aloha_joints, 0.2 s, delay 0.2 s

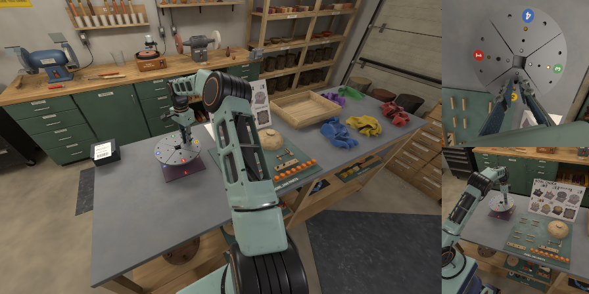R joints 17 57 29 62 -26 67 -104, 671 -34 137, 0 0 -100, 91 41 0, 18. Torso joints 455. Base. Camera -5 99 717, 66 -31 -68, -43 -90 0
[0.301, 0.990, 0.504, 1.076, -0.455, 1.177, -1.819, 0.13, 0.455, 0.000, 0.000, 0.000]

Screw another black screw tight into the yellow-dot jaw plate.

[0.349, 1.010, 0.607, 1.084, -0.550, 1.191, -2.183, 0.13, 0.455, 0.000, 0.000, 0.000]
